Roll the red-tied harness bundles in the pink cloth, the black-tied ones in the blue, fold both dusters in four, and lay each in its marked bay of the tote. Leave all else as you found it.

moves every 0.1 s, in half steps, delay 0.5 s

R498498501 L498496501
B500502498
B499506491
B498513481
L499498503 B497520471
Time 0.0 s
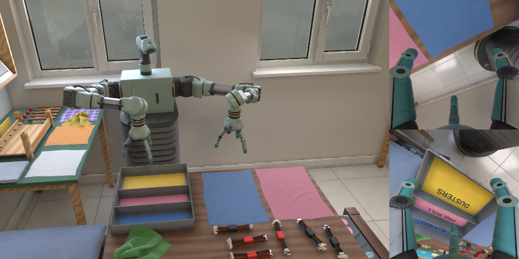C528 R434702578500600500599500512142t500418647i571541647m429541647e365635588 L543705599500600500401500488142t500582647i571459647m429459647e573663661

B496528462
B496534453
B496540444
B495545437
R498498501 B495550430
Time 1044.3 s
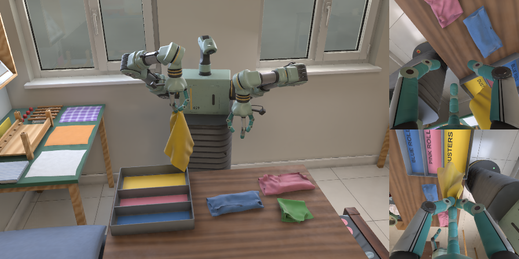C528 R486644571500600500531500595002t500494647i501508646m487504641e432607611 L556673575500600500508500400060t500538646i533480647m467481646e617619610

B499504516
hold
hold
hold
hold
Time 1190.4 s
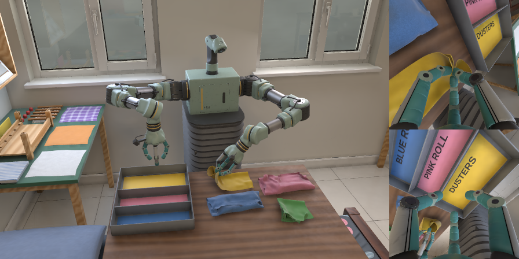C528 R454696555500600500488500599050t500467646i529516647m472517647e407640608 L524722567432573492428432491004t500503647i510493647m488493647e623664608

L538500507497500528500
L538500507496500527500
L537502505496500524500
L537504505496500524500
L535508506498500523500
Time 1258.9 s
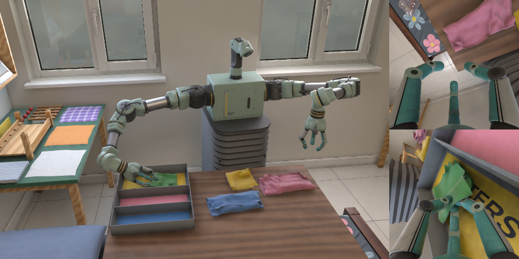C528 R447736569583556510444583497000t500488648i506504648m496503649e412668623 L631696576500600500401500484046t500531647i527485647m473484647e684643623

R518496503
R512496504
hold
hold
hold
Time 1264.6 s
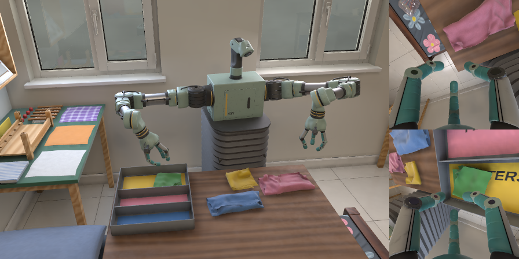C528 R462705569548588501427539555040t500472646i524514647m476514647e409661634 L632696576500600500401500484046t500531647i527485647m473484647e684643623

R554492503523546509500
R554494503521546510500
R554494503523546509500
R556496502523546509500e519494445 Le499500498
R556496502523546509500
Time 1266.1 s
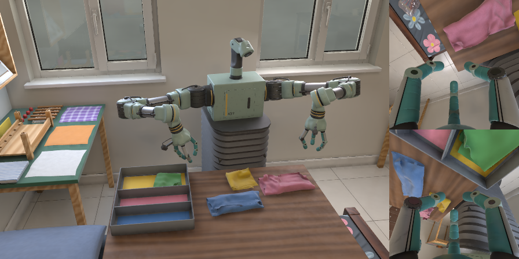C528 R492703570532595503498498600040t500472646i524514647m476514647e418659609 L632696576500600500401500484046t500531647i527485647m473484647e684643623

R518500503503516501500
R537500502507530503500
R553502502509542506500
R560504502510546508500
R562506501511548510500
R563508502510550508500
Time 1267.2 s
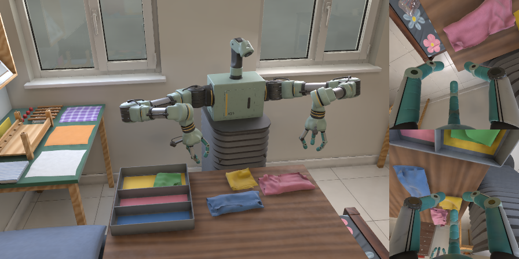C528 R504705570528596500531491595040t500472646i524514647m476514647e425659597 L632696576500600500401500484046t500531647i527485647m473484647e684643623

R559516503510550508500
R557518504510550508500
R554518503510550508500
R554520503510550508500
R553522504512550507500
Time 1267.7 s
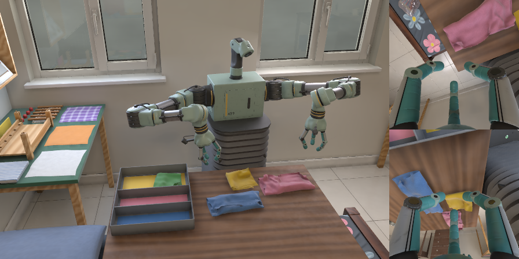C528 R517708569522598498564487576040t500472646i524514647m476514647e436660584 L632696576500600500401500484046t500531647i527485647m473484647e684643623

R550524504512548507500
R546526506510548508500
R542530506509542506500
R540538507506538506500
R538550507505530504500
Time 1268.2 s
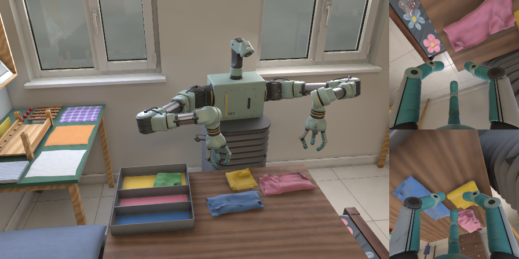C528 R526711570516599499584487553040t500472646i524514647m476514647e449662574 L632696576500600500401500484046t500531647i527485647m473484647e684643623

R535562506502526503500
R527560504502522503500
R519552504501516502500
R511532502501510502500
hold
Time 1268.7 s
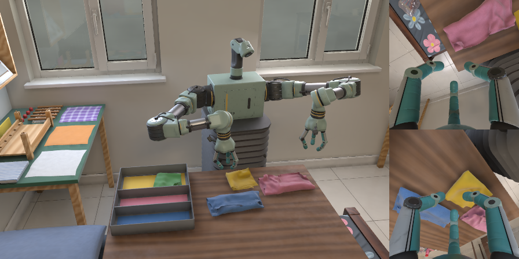C528 R536719571511599501597489523040t500472646i524514647m476514647e459668568 L632696577500600500401500484046t500531647i527485647m473484647e684643623

R501504502
hold
hold
hold
hold
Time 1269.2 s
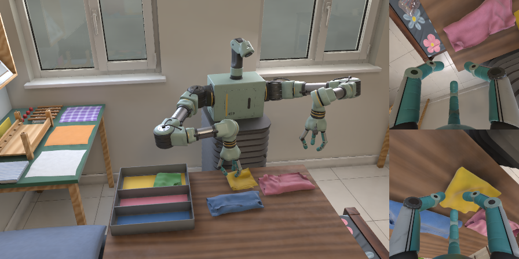C528 R540728571510600502599490513040t500472646i524514647m476514647e464674567 L632696576500600500401500484046t500531647i527485647m473484647e684643623

R497498502
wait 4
R498508501
R498520501
R498536501
R501546502
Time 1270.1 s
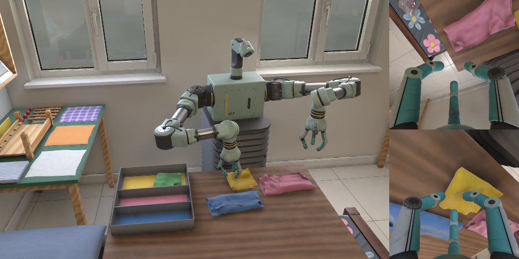C528 R540728571510600501599490513040t500472646i524514647m476514647e464675567 L632696577500600500401500484046t500531647i527485647m473484647e684643623

R501544502
R499536503
R499524503
R499516503
hold
R501506502
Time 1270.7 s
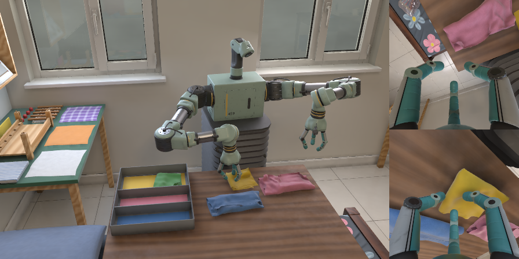C528 R540735571509600502599490513040t500472646i524514647m476514647e464679567 L632696576500600500401500484046t500531647i527485647m473484647e684643623

hold
hold
R498498501
hold
hold
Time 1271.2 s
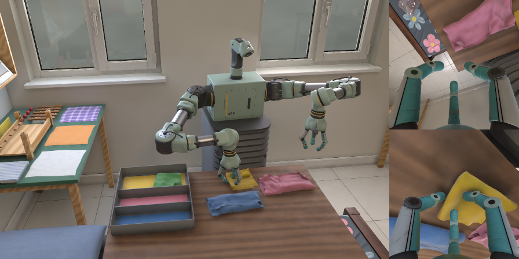C528 R540739571510600501599490513040t500472646i524514647m476514647e464681568 L632696577500600500401500484046t500531647i527485647m473484647e684643623

R498500501
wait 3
Rt500503500i496498500m503498500
Rt500504500i495497500m504498500
Rt500504500
R499500503t500504500i495497500m504497500
Rt500504500i495497500m504497500
Rt500504500i495497500m504497500
Rt500504501i495497500m505497500
Rt500504501i495497500m505497500
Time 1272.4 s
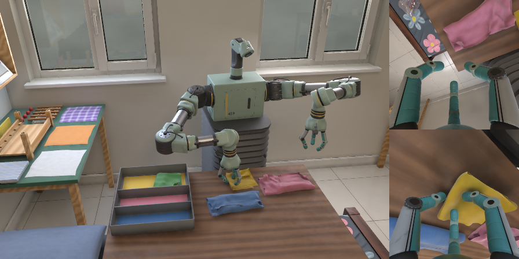C528 R540739571510600501599490513034t500475646i521512647m478513647e464681568 L632696577500600500401500484046t500531647i527485647m473484647e684643623

Rt500505500i495497499m505497500
Rt500506499i494497499m505497499
Rt500506499i494497499m505497499
Rt500506500i495497500m505497500
Rt500506500i494497500m505497500
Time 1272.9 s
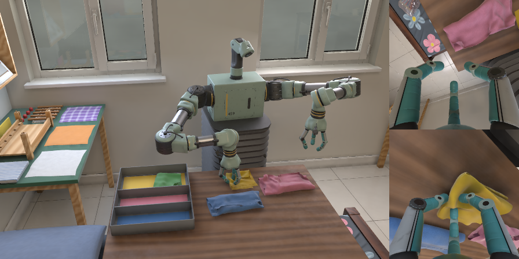C528 R540739571510600501599490513021t500481647i515508647m483510647e464681568 L632696577500600500401500484046t500531647i527485647m473484647e684643623

Rt500506499i494496499m501500499
Rt500508496i490494494m509495495
Rt500518490i479487485m522488487
Rt500525485i471482476m530482479
Rt500525484i471482475m528483478
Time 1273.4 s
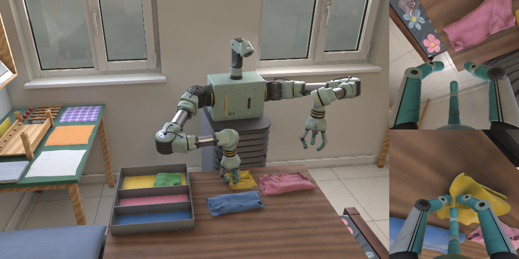C528 R540739571510600501599490513012t500486648i511507648m486508648e464681568 L632696577500600500401500484046t500531647i527485647m473484647e684643623

hold
hold
hold
hold
R499498503
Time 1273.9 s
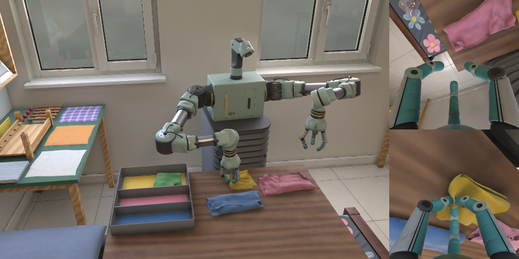C528 R540739571509600501599490513003t500490646i506505646m492506645e464681568 L632696577500600500401500484046t500531647i527485647m473484647e684643623

R501494502
R501488502
R501482502
R504474502
R504468502
R507462503
R507460503
R509456503
R512454504
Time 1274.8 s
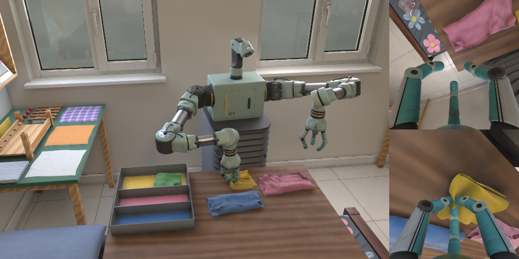C528 R540737571509600501599490513002t500490646i506505646m492506645e465680568 L632696576500600500401500484046t500531647i527485647m473484647e684643623

R517448504
R519442504
R519438504
R519434504
R512432504499500503500
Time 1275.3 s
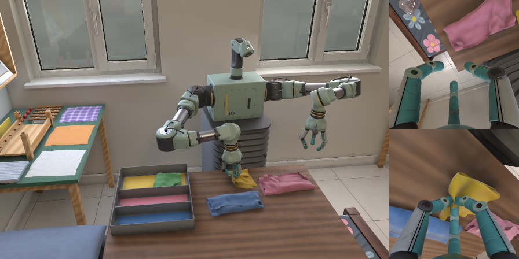C528 R542730571510600501599490513002t500490646i506505646m492506645e467676566 L632696577500600500401500484046t500531647i527485647m473484647e684643623

R507430503499500506500
R500426504500500507500
R496424505498500508500
R493422507499500510500
R490424506498500511500
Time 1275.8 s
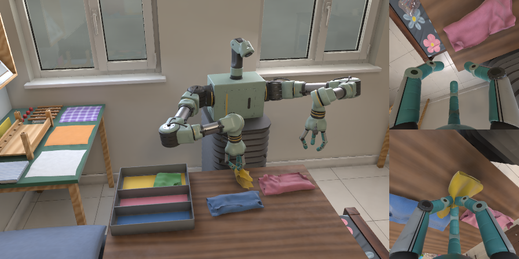C528 R546717572509600501599491513002t500490646i506505646m492506645e471669564 L632696576500600500401500484046t500531647i527485647m473484647e684643623

R487432506499500510500
R487444506498500508500
R491464504
hold
hold
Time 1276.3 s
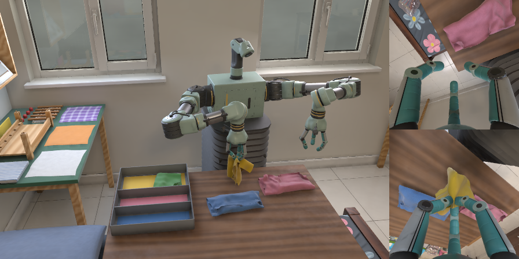C528 R545704572504600500599496513002t500490646i506505646m492506645e475657562 L632696577500600500401500484046t500531647i527485647m473484647e684643623

R498496501
hold
hold
hold
hold
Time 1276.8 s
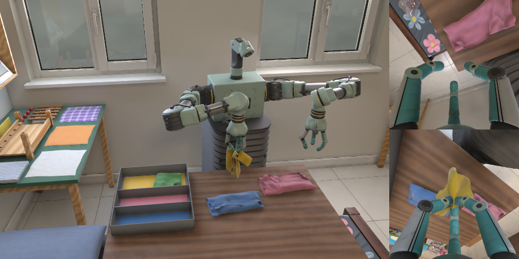C528 R544697573500600500599500513002t500490646i506505646m492506645e475651563 L632696577500600500401500484046t500531647i527485647m473484647e684643623

hold
hold
hold
hold
hold
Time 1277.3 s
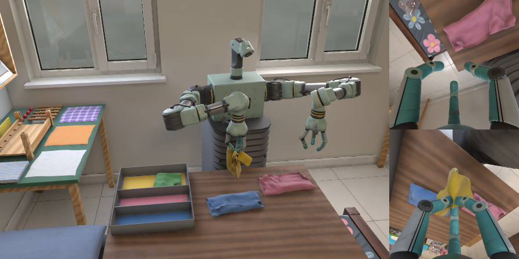C528 R544697573500600500599500513002t500490646i506505646m492506645e476651563 L632696577500600500401500484046t500531647i527485647m473484647e684643623

hold
hold
hold
B500493499
B499480497
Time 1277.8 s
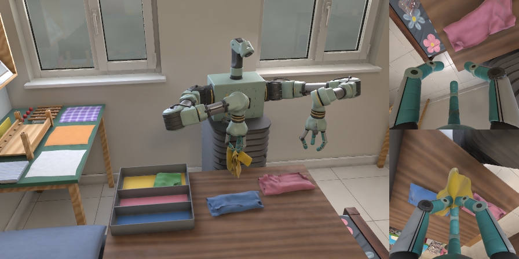C528 R544697573500600500599500513002t500490646i506505646m492506645e476651563 L632696577500600500401500484046t500531647i527485647m473484647e684643623

B498463494
B497450491
B497442490
B497442490
B497448492
B498461494
B499478496
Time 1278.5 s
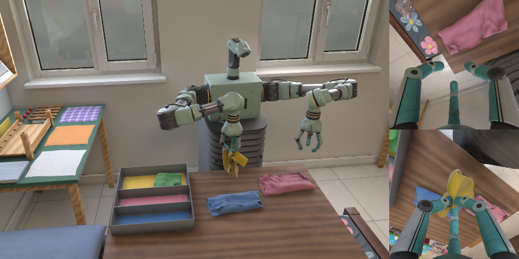C528 R531697571500600500599501511002t500490646i506505646m492506645e461651563 L619696574500600500401500485046t500531647i527485647m473484647e670643620

hold
hold
hold
hold
hold
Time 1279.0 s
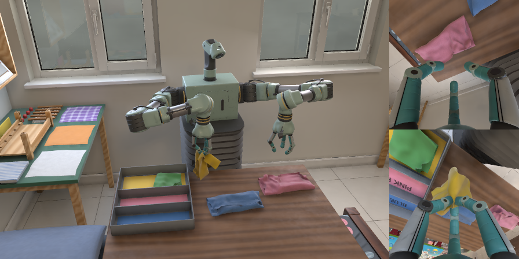C528 R504697569501600500600499509002t500490646i506505646m492506645e437651562 L592695570501600500401501488046t500531647i527485647m473484647e647643615

hold
hold
hold
hold
hold
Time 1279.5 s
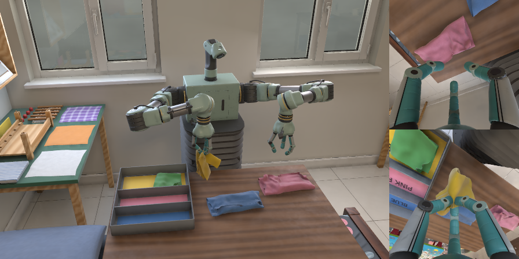C528 R505697570500600500600500509002t500490646i506505646m492506645e437651562 L594696570500600500401500488046t500531647i527485647m473484647e647643615

hold
hold
hold
hold
hold
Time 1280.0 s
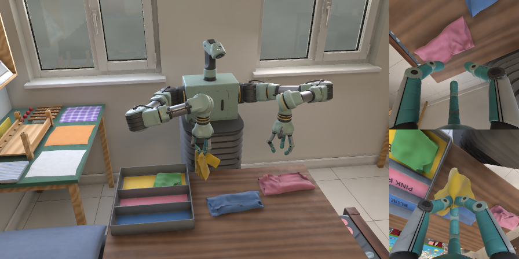C528 R505697570500600500600500509002t500490646i506504646m492506645e437651562 L594696570500600500401500488046t500531647i527485647m473484647e647643615

R494492502500492500500
R489488502501484502500
R482478505499472503500
R477474505500462504500
R473468506500454504500
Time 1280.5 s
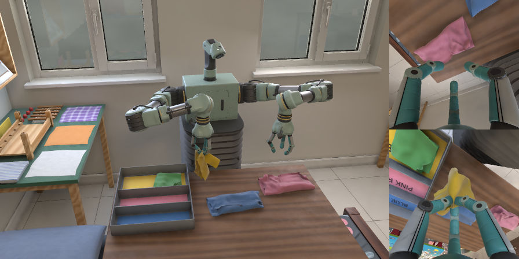C528 R505697570500600500600500509002t500490646i506504646m492506645e437651562 L594696570500600500401500488046t500531647i527485647m473484647e647643615

R470468505500450504500
R467472504500448504500
R467476504502448506500
R466482503503448505500
R466486503503450505500
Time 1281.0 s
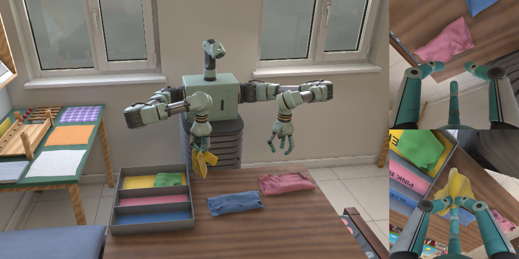C528 R502693570498600500596502530002t500490646i506505646m492506645e435646564 L594696570500600500401500488046t500531647i527485647m473484647e647643615

R464492504504450507500
R463494502504450507500
R462494503507448507500
R461496502507448507500
R461496502507448507500
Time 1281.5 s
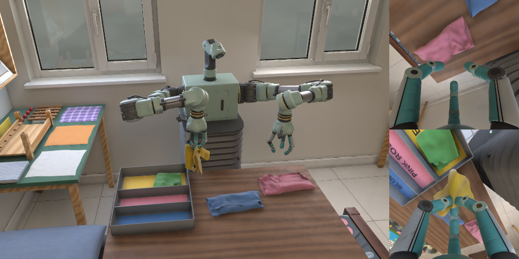C528 R496689570495600500580504560002t500490646i506505646m492505645e430640567 L594696570500600500401500488046t500531647i527485647m473484647e647643615

R460496500507450507500
R458496501507450507500
R458494501507450507500
R458496501507450507500
R458496501507450507500
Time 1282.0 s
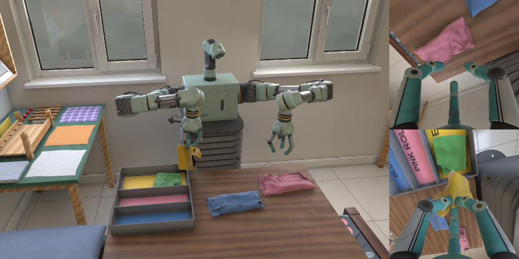C528 R488689570490599501554504584002t500490646i506505646m492505645e425637570 L594696570500600500401500488046t500531647i527485647m473484647e647643615

R456496502507450507500
R456496502507448507500
R455496500507448507500
R455496500505448508500
R455498500505450508500
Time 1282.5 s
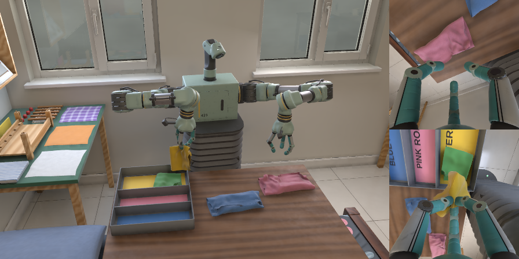C528 R480689570484599502524502597002t500490646i506505646m492505645e420634574 L594696570500600500401500488046t500531647i527485647m473484647e647643615

R456498502505450508500
R456498502507450507500
R456496502507450507500
R456498502509450506500
R455498500510450508500
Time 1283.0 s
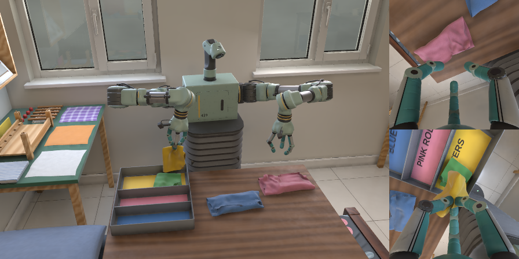C528 R471688569479598500489498599002t500490646i506505646m492505645e415630579 L594696570500600500401500488046t500531647i527485647m473484647e647643615

R457498499514452510500
R457498499515452512500
R458498501518452513500
R458500501518452513500
R456500502519454514500
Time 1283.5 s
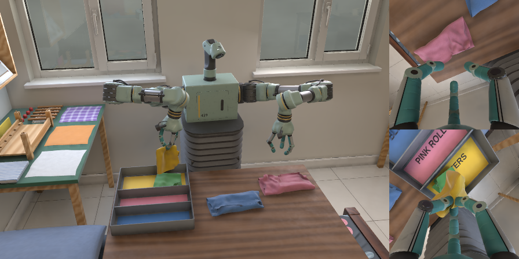C528 R464688569475597498461492592002t500490646i506505646m491504645e409628584 L594696570500600500401500488046t500531647i527485647m473484647e647643615

R456500502519454514500
R456500502519454514500
R456500502519454514500
R456502502518454513500
R456502502518452513500
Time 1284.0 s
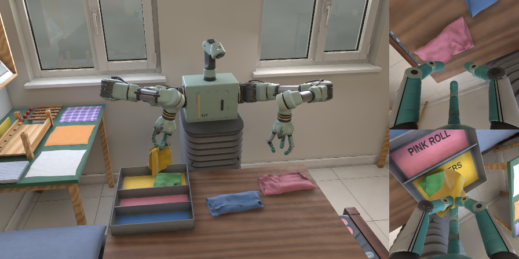C528 R455689569468595499435479573002t500490646i506505646m491504645e407626588 L594696570500600500401500488046t500531647i527485647m473484647e647643615

R456502502518452513500
R456502502519452514500
R455502500519454514500
R454504503519454514500
R454504503518454513500
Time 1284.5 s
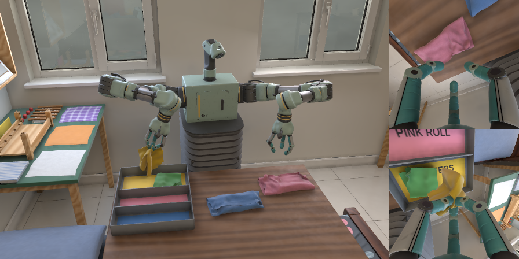C528 R446689569459591499418463544002t500490646i506505646m491504645e405623592 L594696570500600500401500488046t500531647i527485647m473484647e647643615

R457504504518456513500
R463502502515462512500e486506511
R471502502511470510500
R481500500507480507500
R489500502
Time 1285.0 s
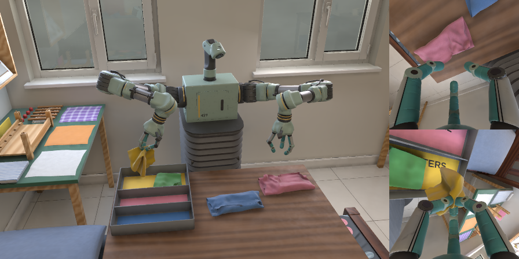C528 R438690569452588497413453515002t500490646i505505646m491504645e403620596 L594696570500600500401500488046t500531647i527485647m473484647e647643615

hold
R499498503500498500500
hold
hold
hold
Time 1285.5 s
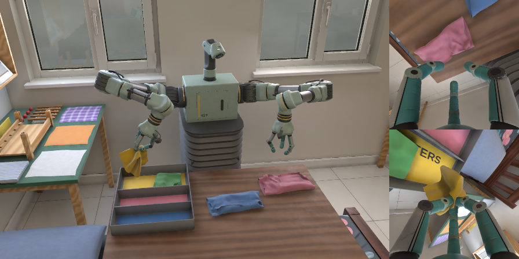C528 R432691568448585493415448494002t500490646i505505646m491504645e400621598 L593696570500600500401500488046t500531647i527485647m473484647e647643615

hold
hold
hold
hold
hold
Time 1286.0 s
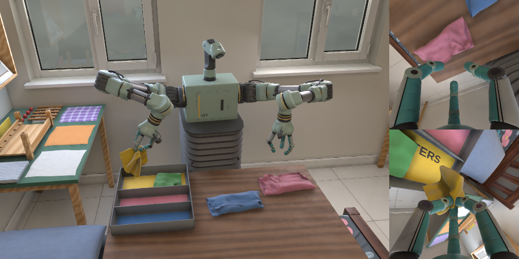C528 R432691569448585493415447493002t500490646i505505646m491504645e400621598 L593696570500600500401500488046t500531647i527485647m473484647e647643615

hold
hold
hold
hold
R499498503501500497500
R497496502502500492500
